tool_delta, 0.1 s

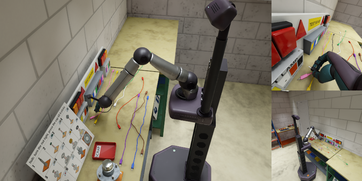R -264 1142 1231, -40 92 3, 9 0 100, 7, tips 14 36 124, 23 58 125, 6 59 124, -10 43 56, -22 42 51. Base. Camera 2070, 0 62 78, 100 0 0

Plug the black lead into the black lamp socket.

R508501515495503510493t502520493i499488495m500490496r500499500l501500500 B500500500
